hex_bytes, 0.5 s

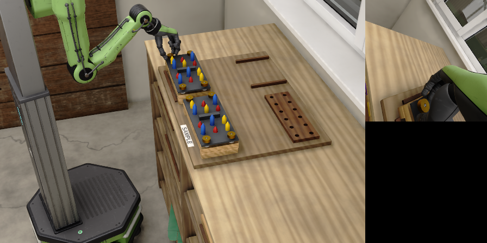R -85 968 1725, 18 97 -16, 67 0 75, 35, tips 14 21 124, 24 72 125, 6 72 125, -10 40 66. Base. Camera 1060, -2 60 80, 100 4 0

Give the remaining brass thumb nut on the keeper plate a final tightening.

800800800800800800BB98108337FF7F87AF7FD7FF79E801800800800800800800
